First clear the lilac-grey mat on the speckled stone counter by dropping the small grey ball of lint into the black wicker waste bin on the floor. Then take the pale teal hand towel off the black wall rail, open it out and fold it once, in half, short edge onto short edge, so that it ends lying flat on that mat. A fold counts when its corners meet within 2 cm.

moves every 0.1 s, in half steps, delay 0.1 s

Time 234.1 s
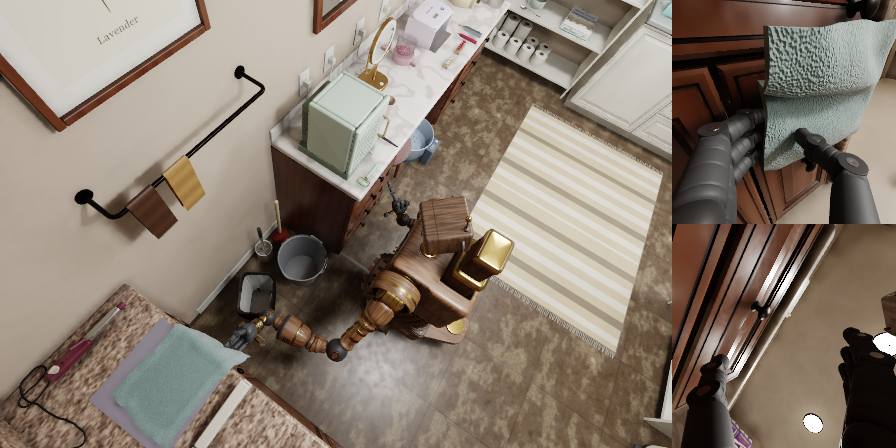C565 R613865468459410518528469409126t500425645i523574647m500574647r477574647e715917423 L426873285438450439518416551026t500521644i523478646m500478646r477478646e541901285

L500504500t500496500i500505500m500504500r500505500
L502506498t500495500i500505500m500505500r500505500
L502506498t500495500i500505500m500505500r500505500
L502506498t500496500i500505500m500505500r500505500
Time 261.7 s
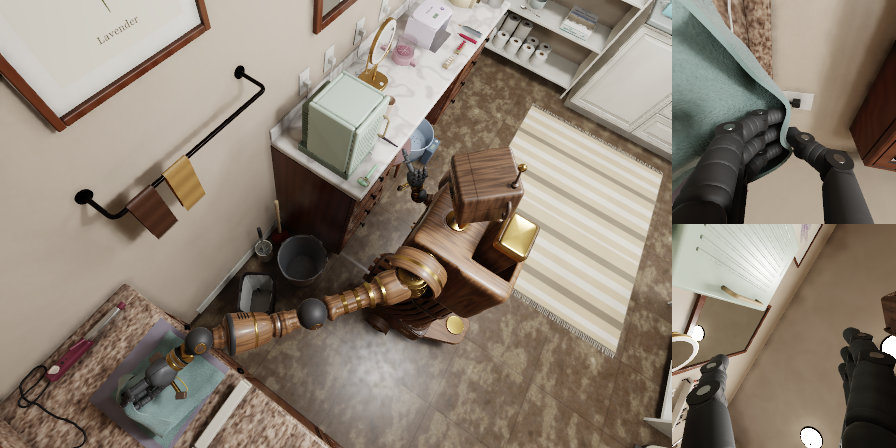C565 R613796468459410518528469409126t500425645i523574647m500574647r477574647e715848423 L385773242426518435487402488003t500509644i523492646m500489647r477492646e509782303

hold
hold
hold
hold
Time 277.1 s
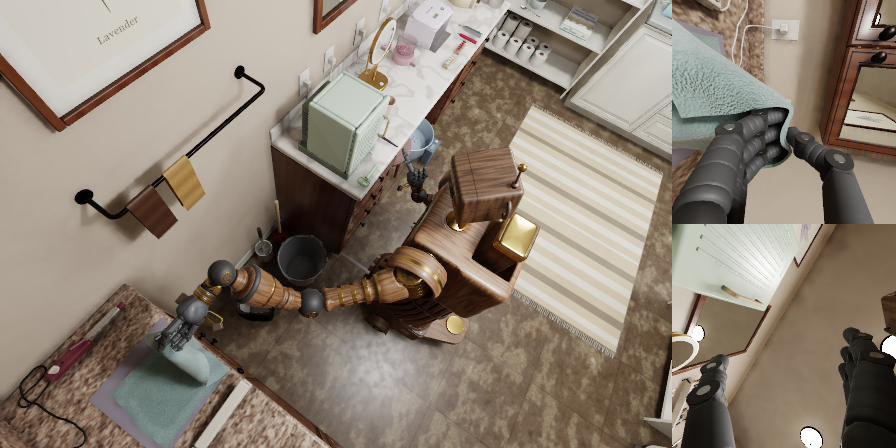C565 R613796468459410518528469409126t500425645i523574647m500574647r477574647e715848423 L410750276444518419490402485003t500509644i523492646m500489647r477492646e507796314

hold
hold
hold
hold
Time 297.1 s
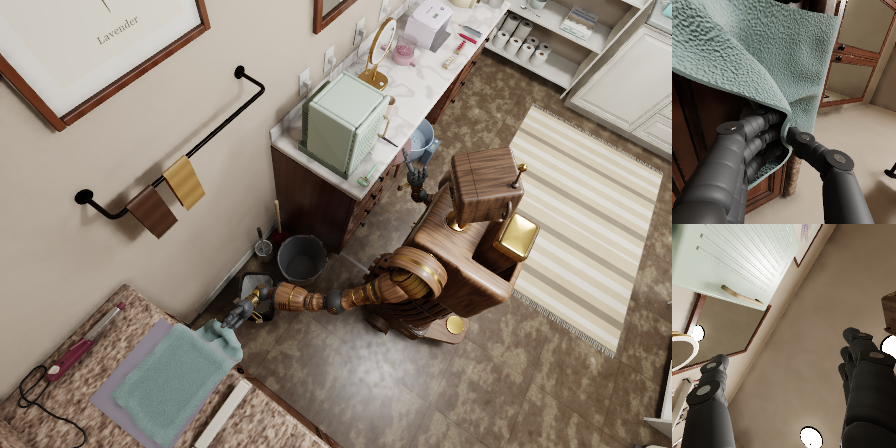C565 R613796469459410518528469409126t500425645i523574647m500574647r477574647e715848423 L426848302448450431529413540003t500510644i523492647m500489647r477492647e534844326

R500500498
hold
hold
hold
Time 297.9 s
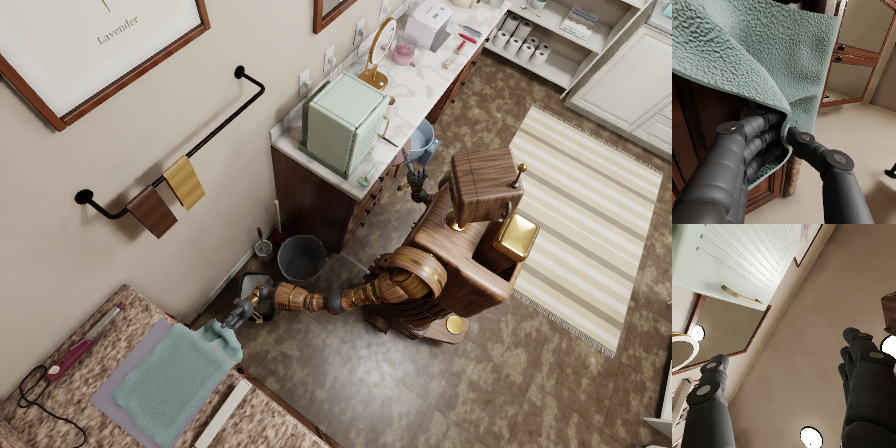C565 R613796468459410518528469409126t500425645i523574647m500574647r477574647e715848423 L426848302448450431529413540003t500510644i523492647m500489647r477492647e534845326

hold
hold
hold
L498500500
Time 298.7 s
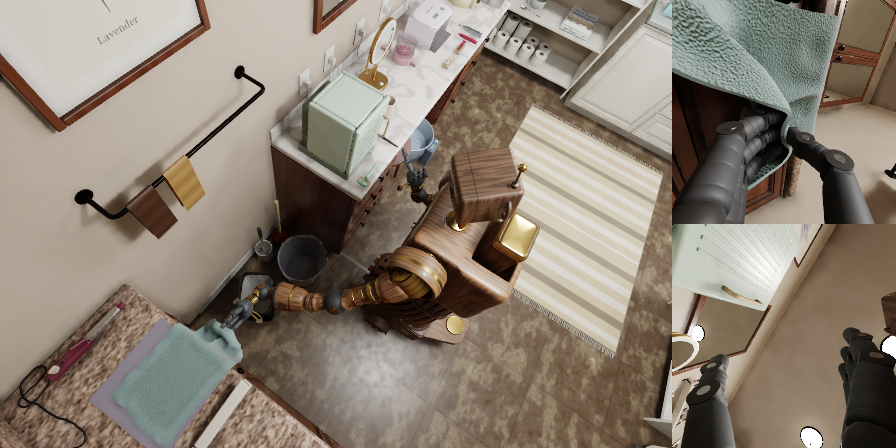C565 R613796468459410518528469409126t500425645i523574647m500574647r477574647e715849422 L426848302448450431529413540003t500510644i523492647m500489647r477492647e534844326

hold
hold
hold
hold
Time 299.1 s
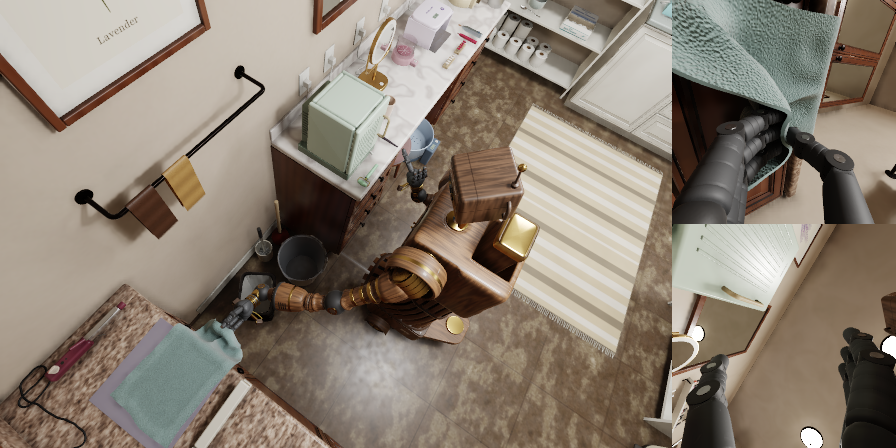C565 R613796468459410518528469409126t500425645i523574647m500574647r477574647e715849422 L426848302448450431529413540003t500510644i523492647m500489647r477492647e534844326

L502496502
L500484500500500502500
L498470498
L498456498500498502500
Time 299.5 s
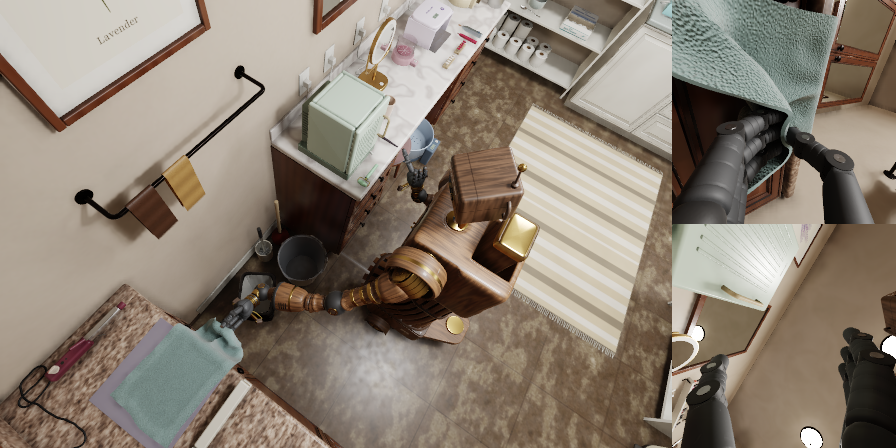C565 R613796468459410518528469409126t500425645i523574647m500574647r477574647e715848423 L426845302448450431530413540003t500510644i523492647m500489647r477492647e535845325

L500450500
L500446500
L500446498
L498444498
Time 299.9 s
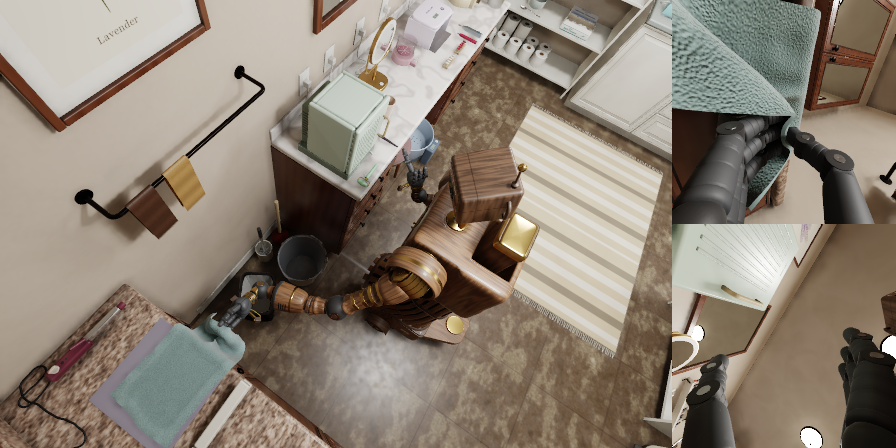C565 R613796468459410518528469409126t500425645i523574647m500574647r477574647e715848423 L426835302449450430530413540003t500510644i523492647m500489647r477492647e536845320

L498444498500502500500
L500444496
L500446498
L500444498500500498500
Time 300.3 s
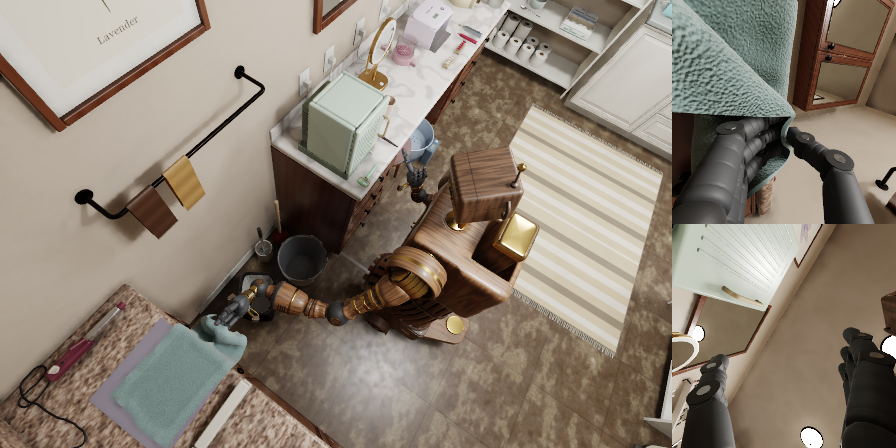C565 R613796468459410518528469409126t500425645i523574647m500574647r477574647e715848423 L426823301448450430530413540003t500510644i523492647m500489647r477492647e537844315

L498446498
L498446500502502498500
L500444502504500498500
L498444498506498496500
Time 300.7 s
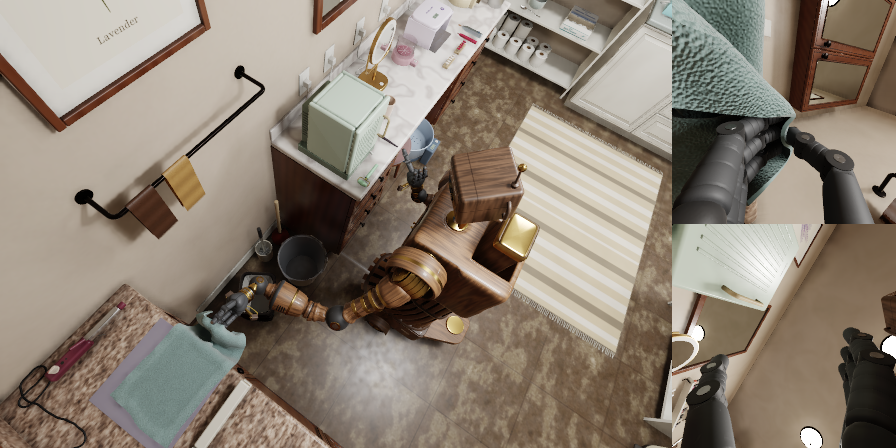C565 R613796468459410518528469409126t500425645i523574647m500574647r477574647e715848423 L425811301447452430529412538003t500510644i523492647m500489647r477492647e536842310

L494446492508496494500
L490452484514492490500
L486456476520488488500
L481462468524486486500
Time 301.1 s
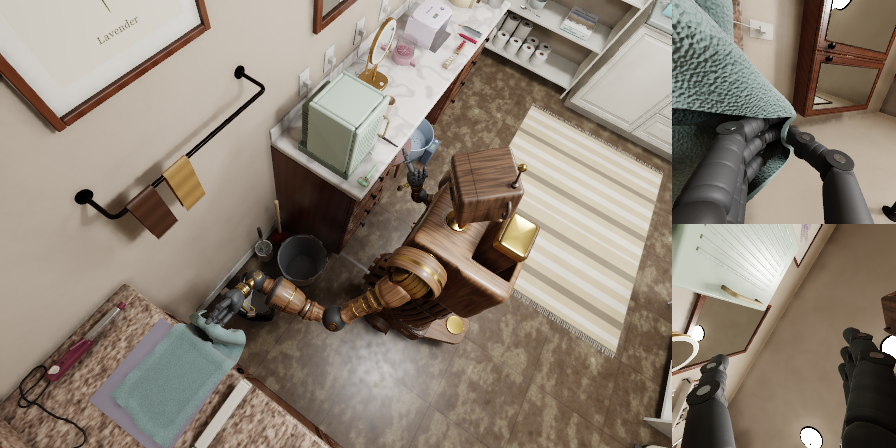C565 R613796468459410518528469409126t500425645i523574647m500574647r477574647e715848423 L423800298448461424522408532003t500510644i523492647m500489647r477492647e532838309

L477470466528488485500
L475476464528488485500
L473484461528488485500
L471492457526490484500
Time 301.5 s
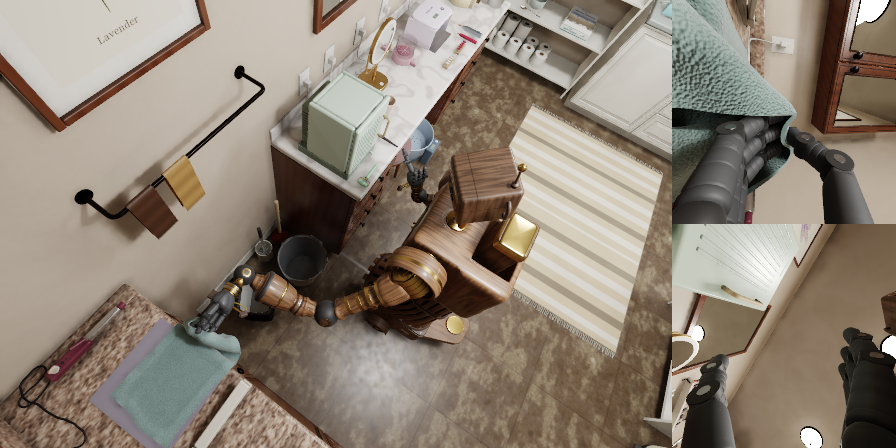C565 R613796468459410518528469409126t500425645i523574647m500574647r477574647e715848423 L418795290453484413509401514003t500510644i523492647m500489647r477492647e524830312

L471496455524490486500
L471498455520492488500
L469500457518494490500
R502498500 L471500455516494492500
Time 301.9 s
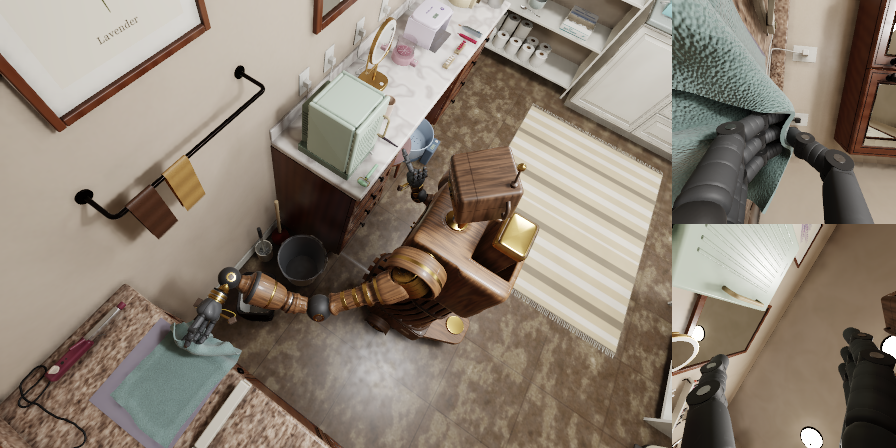C565 R613796468459410518528469409126t500425645i523574647m500574647r477574647e715848423 L412795281458503409499400497003t500510644i523492647m500489647r477492647e516820315

L473500458516494492500
L473504464514496494500
R498500500 L477502468512496494500
L488500480
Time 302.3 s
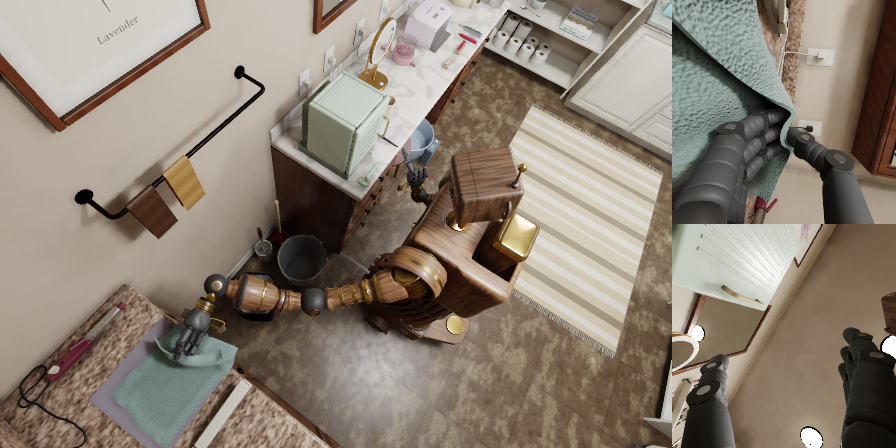C565 R613796469459410518528469409126t500425645i523574647m500574647r477574647e715848423 L406796272463515408494401486003t500510644i523492647m500489647r477492647e511809318

hold
hold
hold
L500498502
hold
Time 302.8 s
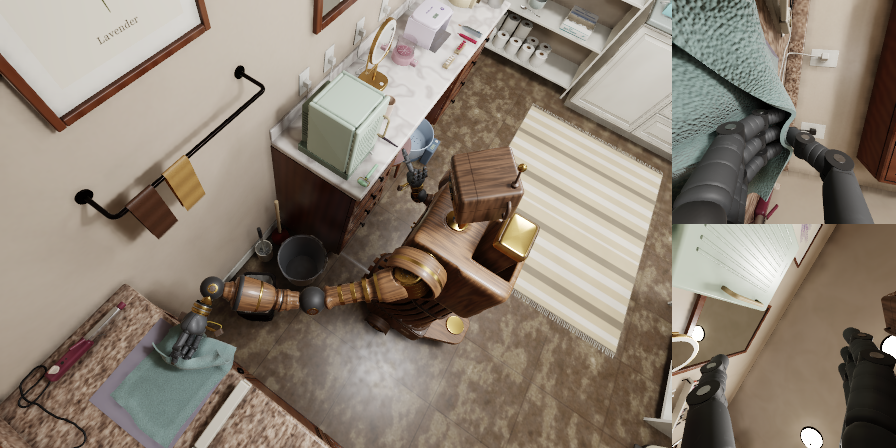C565 R613796468459410518528469409126t500425645i523574647m500574647r477574647e715848423 L405796270464517408493402484003t500510644i523492647m500489647r477492647e509806319

L500496504
hold
hold
hold
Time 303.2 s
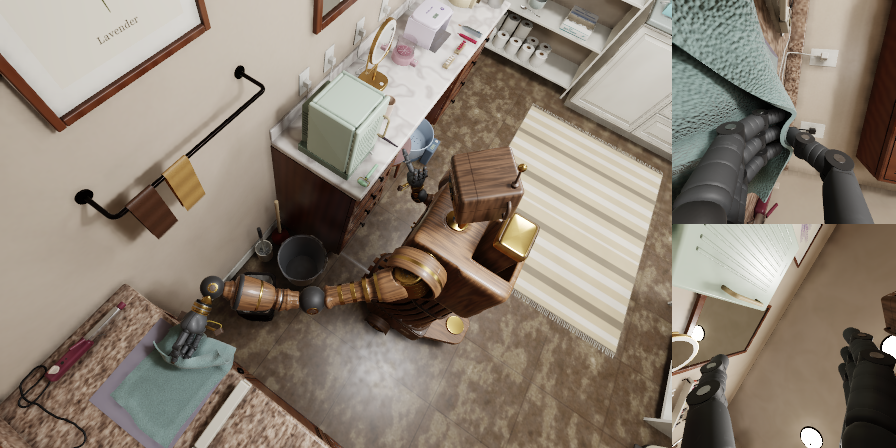C565 R613796468459410518528469409126t500425645i523574647m500574647r477574647e715848423 L405795271463517409493401484003t500509644i523492647m500489647r477492647e509806319

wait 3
L494502488502502500500
L486504478502504500500
L481506470500506500500
L479506466500508500500
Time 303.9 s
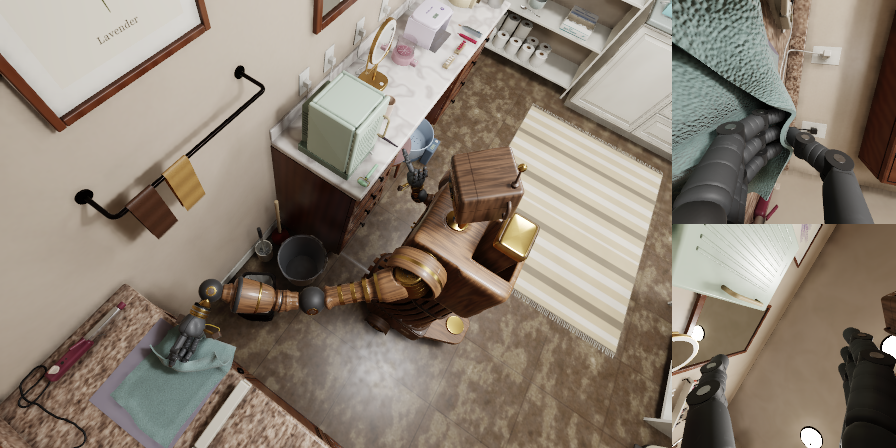C565 R613796468459410518528469409126t500425645i523574647m500574647r477574647e715848423 L403796268462518409493402483003t500510644i523492647m500489647r477492647e509804319

L479504464500510500500
L477502464500512500500
L477502466500514500500
L479500466500516500500
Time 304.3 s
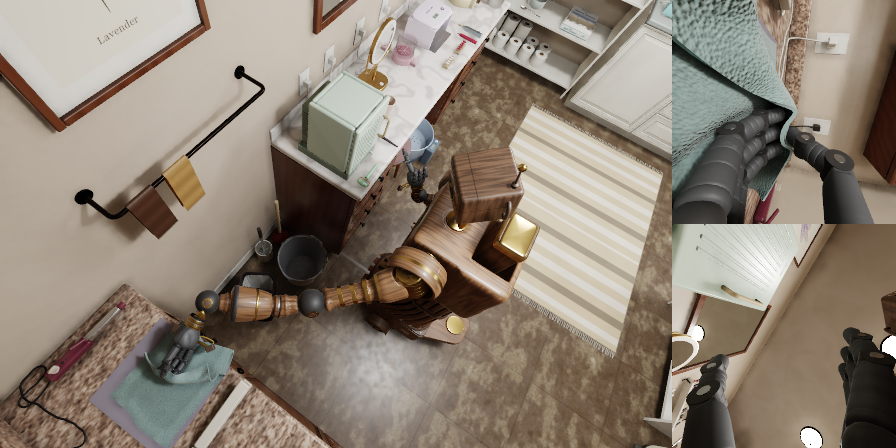C565 R613796468459410518528469409126t500425645i523574647m500574647r477574647e715848423 L397797260455518413492402484003t500510644i523492647m500489647r477492647e508801316

L479500468500516500500
L483500472500514500500
L490500486
hold
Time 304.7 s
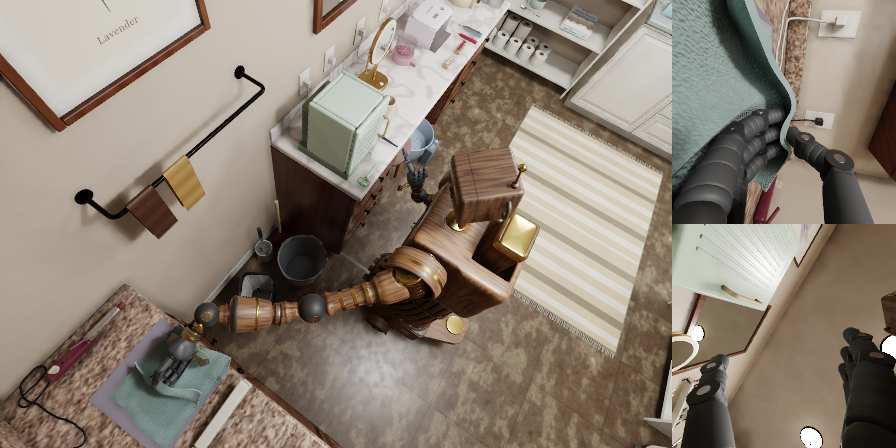C565 R613796468459410518528469409126t500425645i523574647m500574647r477574647e715848423 L393798254446518418490402485003t500510644i523492647m500489647r477492647e509799311

L500498500500502502500
hold
L500498498500500500500
L502498498
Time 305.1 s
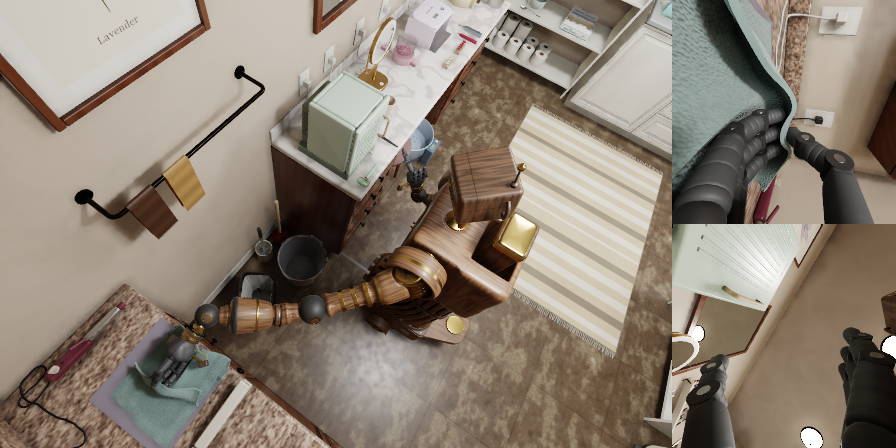C565 R613796468459410518528469409126t500425645i523574647m500574647r477574647e715848423 L393798253445518418490402485003t500510644i523492647m500489647r477492647e509800310

hold
hold
hold
hold
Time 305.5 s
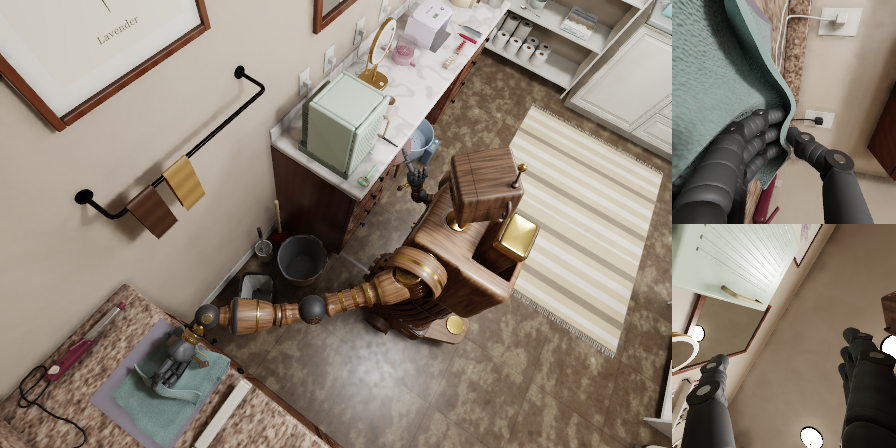C565 R613796468459410518528469409126t500425645i523574647m500574647r477574647e715848423 L393797253445518418490402485003t500510644i523492647m500489647r477492647e510800310

hold
L494500494500502500500
L488500484500506500500
L488498476500508500500
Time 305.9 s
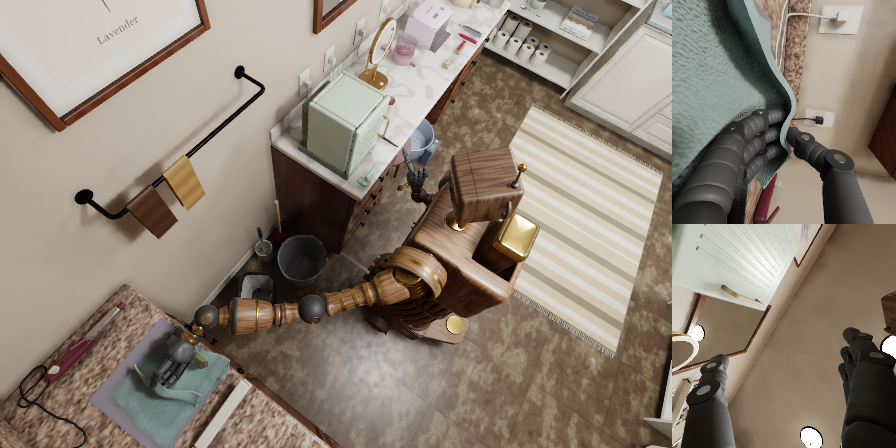C565 R613796468459410518528469409126t500425645i523574647m500574647r477574647e715848423 L392798253444518419490402485003t500510644i523492647m500489647r477492647e509799310

L488498474500508500500
R500500500 L486500476500508500500
L486498480500508500500
L492498488500506500500
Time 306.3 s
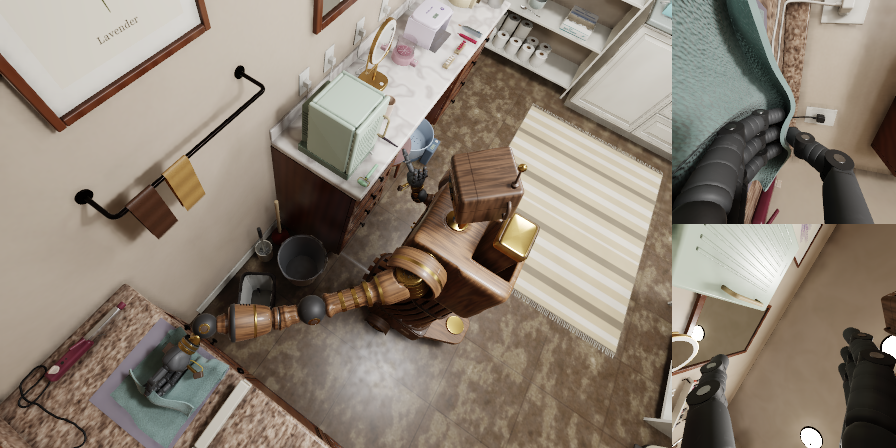C565 R613796468459410518528469409126t500425645i523574647m500574647r477574647e715848423 L389798248440518422489402486003t500510644i523492647m500489647r477492647e508795309

hold
hold
hold
hold
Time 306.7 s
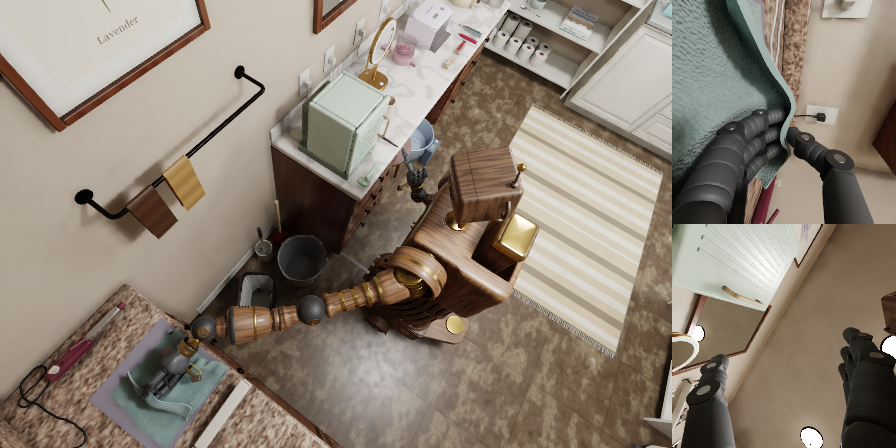C565 R613796469459410518528469409126t500425645i523574647m500574647r477574647e715848423 L388798247438518423489402486003t500510644i523492647m500489647r477492647e508793308

hold
R500500500
R498500500 L502502492
L504500492
